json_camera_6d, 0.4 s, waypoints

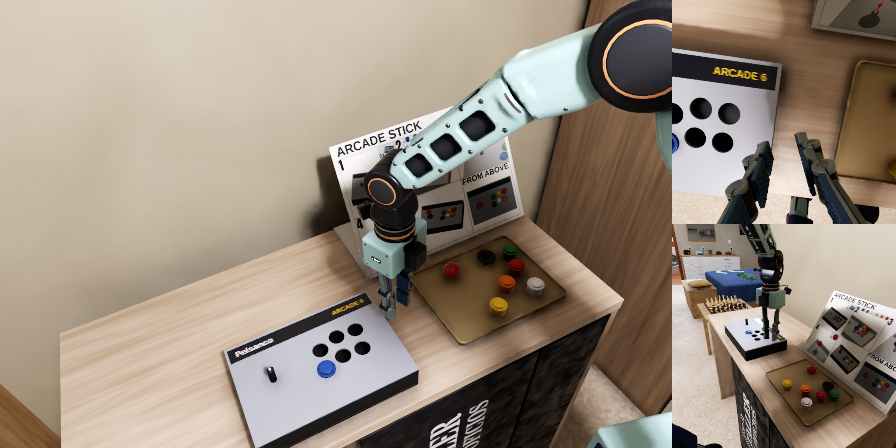R 109 141 878, 10 73 67, 67 -55 50, 30. Base. Camera 817, -10 -73 -67
{"arm": {"position": [0.109, 0.141, 0.878], "rotation": [-0.734, -0.404, 0.546, 0.672, -0.545, 0.501], "gripper": 0.030}, "base": [0.000, 0.000, 0.000]}

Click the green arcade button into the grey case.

{"arm": {"position": [0.230, 0.075, 0.933], "rotation": [-0.529, -0.534, 0.660, 0.843, -0.419, 0.336], "gripper": 0.030}, "base": [0.000, 0.000, 0.000]}
